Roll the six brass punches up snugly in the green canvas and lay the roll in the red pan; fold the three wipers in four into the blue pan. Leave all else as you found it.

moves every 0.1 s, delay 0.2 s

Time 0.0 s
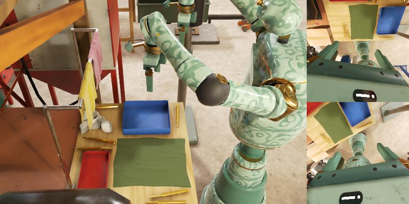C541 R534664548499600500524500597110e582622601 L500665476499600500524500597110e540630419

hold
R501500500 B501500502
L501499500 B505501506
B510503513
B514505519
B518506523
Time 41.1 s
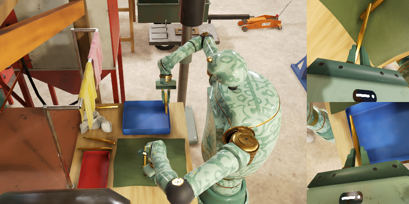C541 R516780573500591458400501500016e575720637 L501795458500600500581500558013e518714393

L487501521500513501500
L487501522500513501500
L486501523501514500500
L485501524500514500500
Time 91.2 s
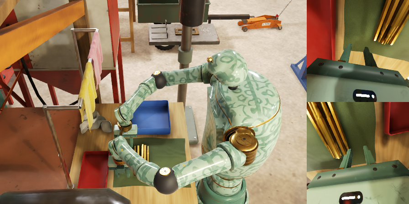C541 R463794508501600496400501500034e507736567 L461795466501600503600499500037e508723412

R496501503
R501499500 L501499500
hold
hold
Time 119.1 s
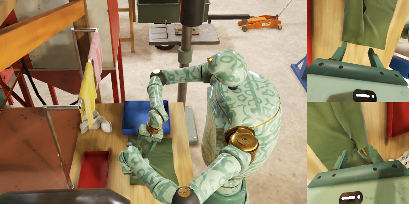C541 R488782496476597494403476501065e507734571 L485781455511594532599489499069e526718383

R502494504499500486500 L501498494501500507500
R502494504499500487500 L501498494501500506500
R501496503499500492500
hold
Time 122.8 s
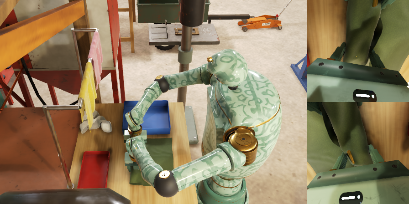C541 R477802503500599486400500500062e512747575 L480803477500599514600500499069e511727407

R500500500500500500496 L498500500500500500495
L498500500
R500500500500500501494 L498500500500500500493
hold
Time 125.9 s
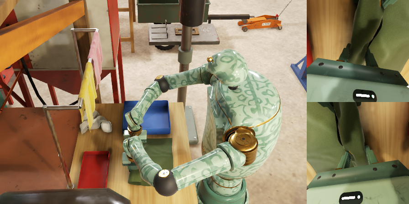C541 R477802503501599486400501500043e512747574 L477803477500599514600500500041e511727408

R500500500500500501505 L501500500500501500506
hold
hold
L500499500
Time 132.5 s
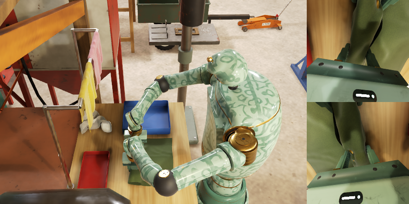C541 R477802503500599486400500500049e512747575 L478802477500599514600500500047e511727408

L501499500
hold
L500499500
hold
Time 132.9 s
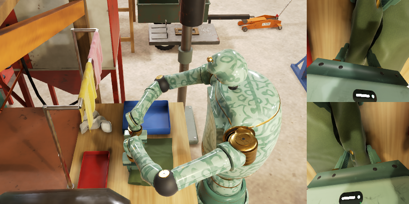C541 R478802503500599486400500500054e512747575 L478802477500599514600500500052e511727408

R500499500
hold
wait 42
R501498500 L501498500
R501493500 L501493500
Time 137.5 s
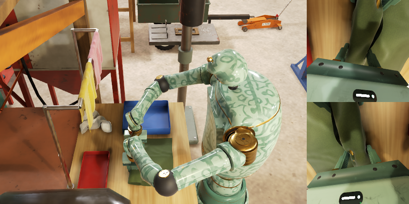C541 R477802503500599486400500500054e512747575 L478802477500599514600500500052e511727408

R500487501 L500486500
R500480501 L500480499
R501477501500500500503 L500477499
R501480501 L500479499
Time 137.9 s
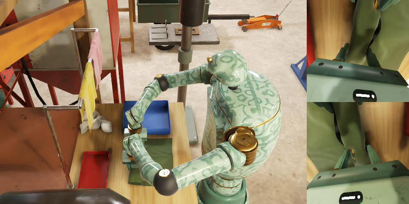C541 R477796504500599486400500500054e511744576 L478797477500599514600500500052e511724407

R502486501501500500495 L502485500500500500497
R505492501502500500500 L506493499498500500500
R512497502504500500496 L512498498496500500500
R520499502504500500500 L520499498495500500500
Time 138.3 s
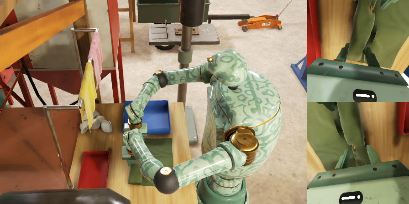C541 R479790504500599487400500500052e510740576 L479791476500599513600500500049e511720406

R527499502504500500496 L527499498495500500494
R532500503505500500500 L531500498495500500500
R533500503505500499496e500497502 L532499498496500499497e500489500
R531499502505500499500 L531500498496500499500
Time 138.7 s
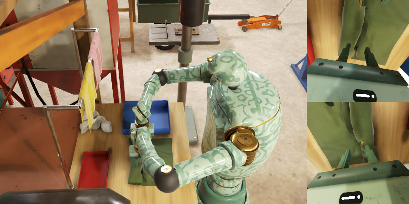C541 R490790505499600494400499500043e510738578 L490790475499600505600501500043e511716405

R529500502504500500500 L529500498496501499500
R525500502 L525500499
R521501501501500499496 L522501500499500500496
R520503500 L520503500
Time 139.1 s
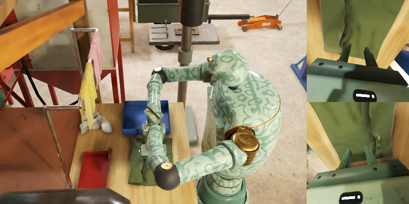C541 R502790506499600499400499501039e509736578 L502791474500600501600500499040e511713405

R519505500 L519505499
R518507501 L519507499
R517508501500500500496 L518508500500500499496
R516508500 L517508500
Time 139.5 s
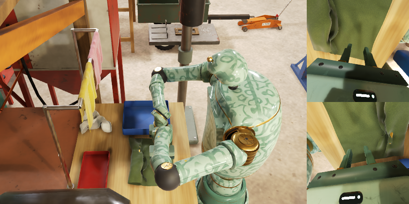C541 R510793506500600500400500501035e510737578 L510793474499600500600501500036e511714405

R514507500 L514508500
R509504500 L509505500
hold
hold
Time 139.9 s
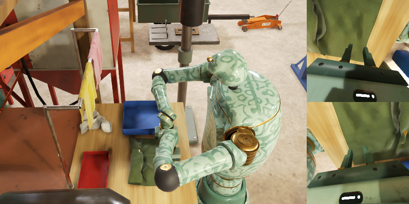C541 R516796506500600500400500501031e510739578 L516796474500600500600500500032e511716406

R500501500 L500500500
R503506500e503509501 L502506500
R505511501 L505511500
R505512500 L505512500
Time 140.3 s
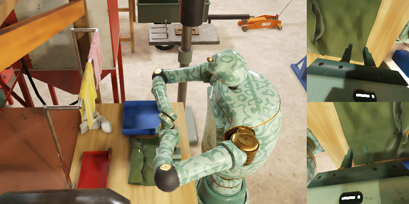C541 R516797506500600500400500501031e511741578 L516797474500600500600500500032e511717406

R503510500 L503510500
R502509500 L502508500
R501507500 L501507500
R501505500 L501505500
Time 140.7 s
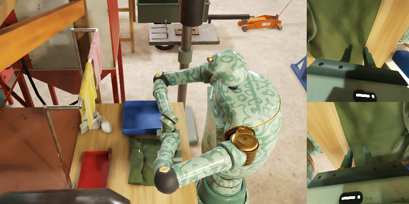C541 R517802506500600500400500501031e512744578 L518802474500600500600500500032e511721406

R500504500 L500503500
L500502500
hold
hold
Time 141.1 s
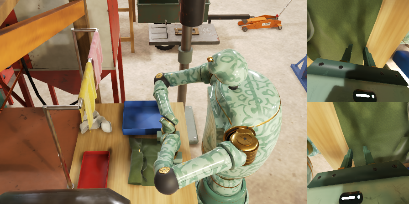C541 R518803506500600500400500500031e513745578 L518804474500600500600500500032e511722406

R499502500500500500495 L499502500500500500494
R498502500500500500490 L498502500500500500490
R497502500 L498502500
R497502501500500500497 L498502500500500500496
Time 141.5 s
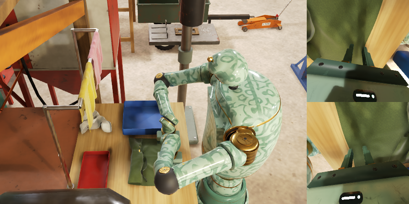C541 R517803506500600500400500500022e513745578 L517804474500600500600500500022e511722407

R497502501 L497502500
R497502500500500500495 L497502500500500500496
R496502500 L497502499
R497502500500500500496 L497502499500500500496
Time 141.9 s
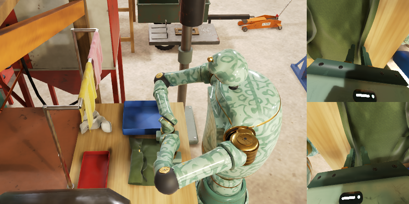C541 R516803506500600500400500500014e513745578 L516804474500600500600500500014e511722407

R497502501 L497502500
R497502501500500500497 L497502500500500500497
R497502500 L497502500
R497502500500501500495 L497502499500500500495
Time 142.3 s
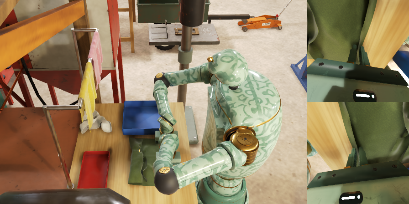C541 R515803506500600500400500500005e513745579 L516804474500600500600500500006e511722407

R496502500 L497502499
L497502499
R498502500
L499502500
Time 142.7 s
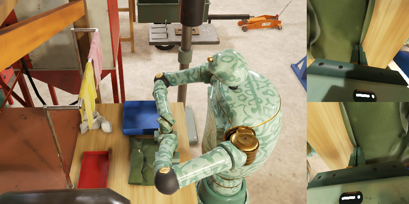C541 R514803506500600500400500501002e513745579 L514804474500600500600500500002e511722406

L499502500
hold
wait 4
R498493501 L498493499
R496484501 L497485499
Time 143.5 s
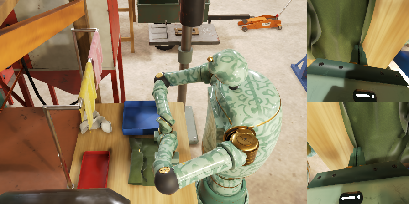C541 R514803506500600500400500501002e513745579 L514804474500600500600500500002e511722406

R496480500 L497481500
R496481500 L496481500
R494482500 L494482500
R492483500 L492483500
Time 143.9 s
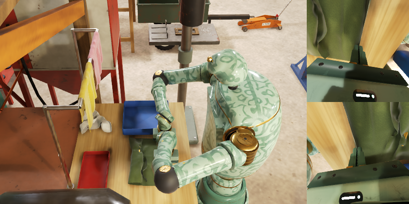C541 R512797506500600500400500501002e511739579 L513797474500600500600500499002e511716405

R491484500 L491484500
R489484500e497491499 L489484500
R488485500e498493499 L488485500
R487486500 L487486500
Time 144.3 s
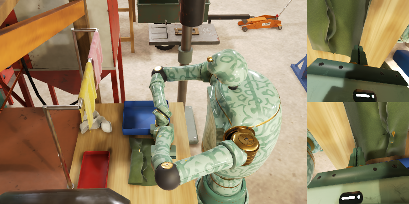C541 R509789506500600500400500501002e509734579 L509790474500600500600500499002e512711405

R486487500 L486486500
R486488500 L486487500
R484487500 L485488500
R483488500 L483489500
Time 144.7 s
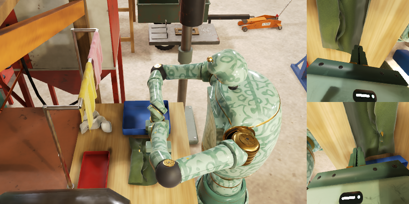C541 R503783506500600500400500501002e508730579 L503783474500600500600500500002e512707405

R483491500 L482491500
R483494500 L482493500
R482496500 L482496499
R482497500500500501500 L482498499
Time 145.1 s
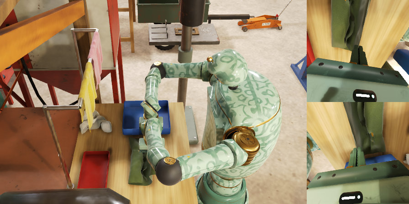C541 R494778506501600500400501501002e507727578 L494779474500600500600500499002e512705406

R482498500 L482499500
R481499500 L481498500
R482499500 L482498500
R483500500 L483500500
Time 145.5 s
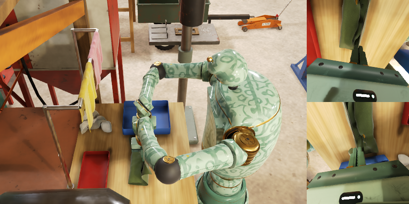C541 R486777506500600500400500501002e507727576 L486778474500600500600500499002e511706408

R483502500 L483502499
R483504500e500507493 L483504500
R484507500e500509492 L484507500
R486509500e500509493 L485509499
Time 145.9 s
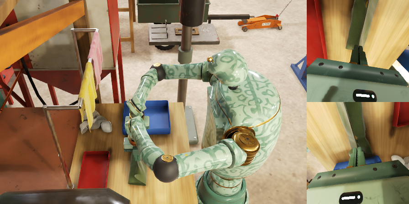C541 R479778506500600500400500501002e507729573 L479778474500600500600500499002e510708410

R487510500 L487511500
R487511500 L488511500
R489511500 L489511500
R490511500 L490510500
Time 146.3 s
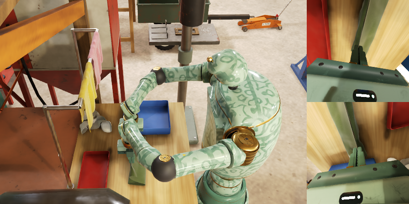C541 R472782506500600500400500501002e507732570 L472783474500600500600500500002e508713413

R491511500 L491510500
R492511501 L492511499
R493512501 L492512500
R494512500501500500500 L494512500
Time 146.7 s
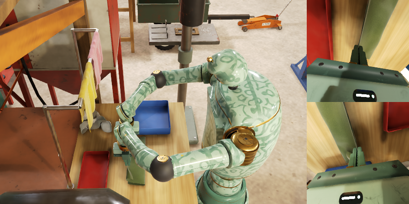C541 R468787506500600500400500501002e507736567 L468788474500600500600500500002e507716415

R497507500 L497506500
hold
L501499500
hold
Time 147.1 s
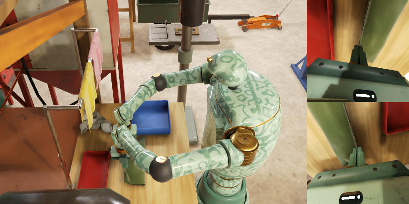C541 R465791506500600500400500501002e507737565 L466792474500600500600500500002e507719417

hold
hold
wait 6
R497503500 L497503499
R494507500 L494507499
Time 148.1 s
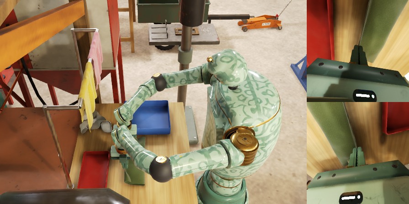C541 R465791506500600500400500501002e507737565 L466792474500600500600500500002e507719417

R493508501 L493508500
R494507501 L494507500
R496506500 L496506500
R496505500 L496506499
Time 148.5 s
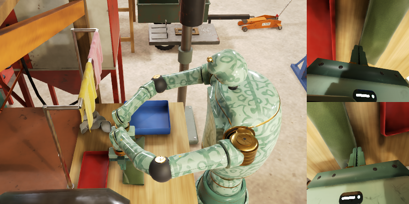C541 R462795506500600500400500501002e508739563 L463795474500600500600500500002e506721419

R496505500 L496505499
R496505500 L496505500
R497505501 L497505500
R498504501 L498503500
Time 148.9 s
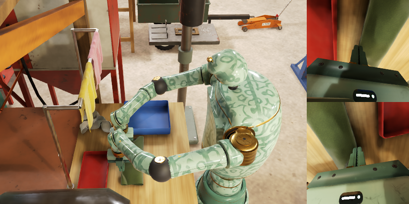C541 R460797506500600500400500501002e508740561 L461798474500600500600500500002e506724420

L499501500
hold
hold
hold
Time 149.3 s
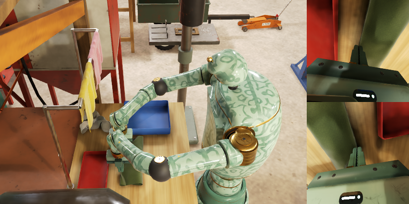C541 R460798506500600500400500501002e508741561 L460799474500600500600500500002e506724421

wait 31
R501502500 L502502500
R502505500 L503505500
R503505500 L503506499
R503504500 L503505500
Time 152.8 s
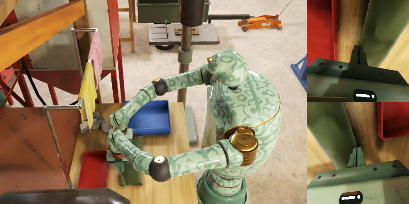C541 R460800506500600500400500501002e508741560 L461800474500600500600500500002e506725421

R503504501 L503504500
R503504501 L502503500
R502503500 L502503500
R502502500 L502502500
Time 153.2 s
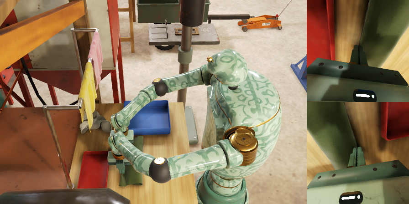C541 R461801506500600500400500501002e509742561 L461802474500600500600500500002e506726421

hold
L501500500
hold
R500500500
L500500499500500500510
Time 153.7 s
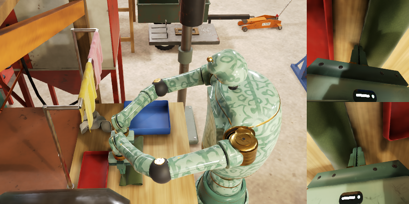C541 R462802506500600500400500501002e509743561 L462803474500600500600500500002e506727421

R501500500497500500500 L500500499500500500507
R501500500493500500500 L499499500
R501499500490500500500 L499499501500500500504
R500499501489500500500 L500499501500500500508
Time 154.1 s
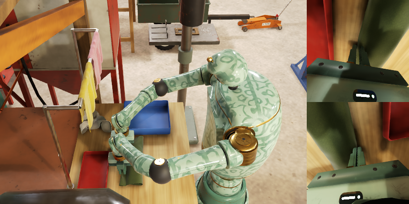C541 R462802506500600493400500501002e509744564 L461803474500600500600500500010e506727421

R500499501490500500500 L500496501
R500499500490500500500 L500491500
R501499500490500500500 L501485500
R501499500490500500500 L501480500500500500504
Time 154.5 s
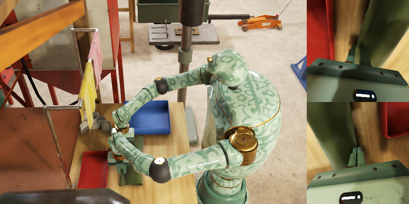C541 R461802506500598480400500500002e511747571 L461801474500600500600500500015e506726421

R501499500490500500500 L500479500
R500499500490500500500 L500482500500500500514
R500499500493500500500 L504488503
L509492508500500500513
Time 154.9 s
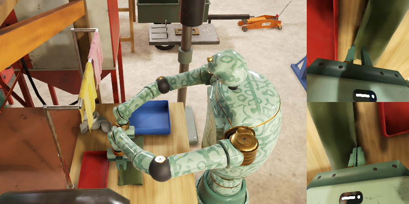C541 R461801507500593464400500500002e514750576 L461792474500600500600500500033e506721419

L514495515
L519496520500500500513
R501500500 L521497522e498492508
L519498521500500500506
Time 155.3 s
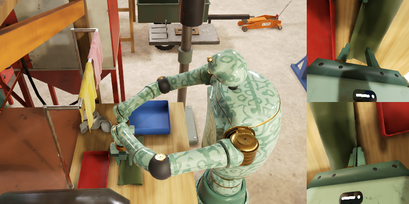C541 R461801507500593463400500500002e515751577 L468790481500600500600500500059e506719420

L515499517
L511499514500500499507
L508500511
L506502509
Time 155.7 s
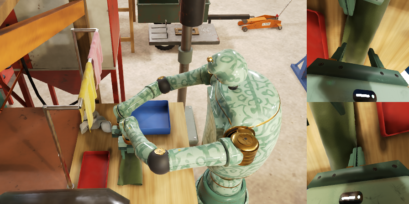C541 R462801506500593463400500500002e515751577 L474790488500600500600500500072e505717425

L504502506
hold
hold
L502505500
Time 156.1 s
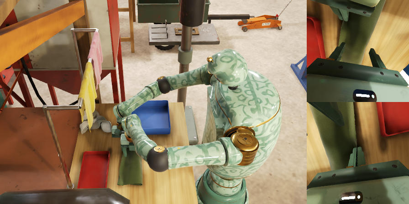C541 R462801507500593463400500500002e515751577 L476791490500600500600500500072e505717426

L504510501
L504512502
L504511501
L503510501
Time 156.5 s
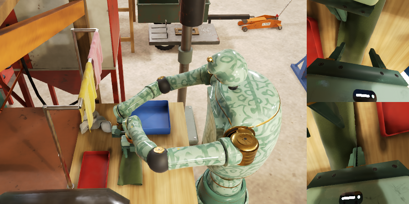C541 R462801507500593463400500500002e515751577 L477795491500600500600500500072e505719427

L502509501
L501508501
L501508501
L500507500
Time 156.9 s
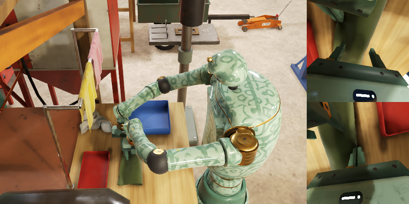C541 R462801507500593463400500500002e515751577 L478799491500600500600500500072e505722427

L500506500
L501505500
L501504500
L500503500
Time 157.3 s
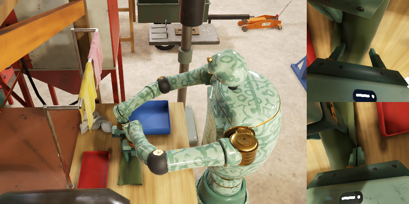C541 R462801507500593463400500500002e515751577 L477802491500600500600500500072e505724428

hold
hold
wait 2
R499500500
R498500500 L501499500
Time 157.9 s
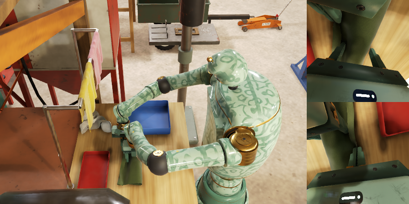C541 R461801507500593463400500500002e515751577 L477802491500600500600500500072e505725428

R498500499
R498500499
R497500500
R497500500
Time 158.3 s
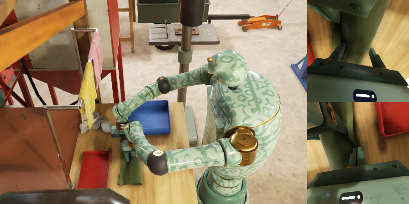C541 R460801506500593463400500500002e514751576 L478802491500600500600500500072e505724428

R497500500
hold
R499500501
hold
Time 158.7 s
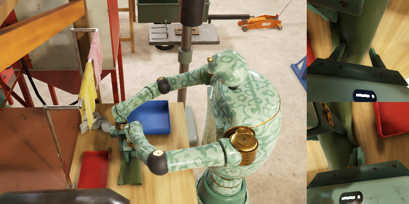C541 R459801506500593463400500500002e514750575 L478802491500600500600500500072e505724428

R499500500
hold
hold
hold
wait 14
